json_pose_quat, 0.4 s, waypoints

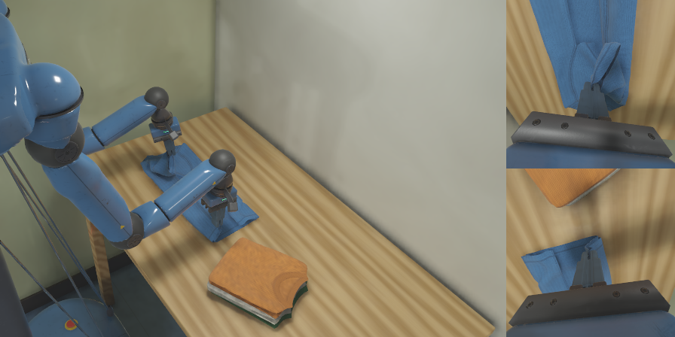R 502 -190 870, -6 0 -100, -100 0 6, 3. L 542 151 899, 18 -2 -98, -94 31 -17, 2. Base. Camera -148 -1115 2016, 49 59 -64, 80 -60 6
{"right": {"position": [0.502, -0.190, 0.870], "rotation": [0.019, 0.706, -0.708, -0.021], "gripper": 0.003}, "left": {"position": [0.542, 0.151, 0.899], "rotation": [0.066, -0.585, 0.806, -0.060], "gripper": 0.002}, "base": [0.000, 0.000, 0.000]}

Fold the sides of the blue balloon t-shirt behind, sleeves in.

{"right": {"position": [0.516, -0.190, 0.860], "rotation": [0.045, 0.705, -0.707, -0.047], "gripper": 0.001}, "left": {"position": [0.575, 0.150, 0.881], "rotation": [0.048, -0.535, 0.843, -0.039], "gripper": 0.000}}
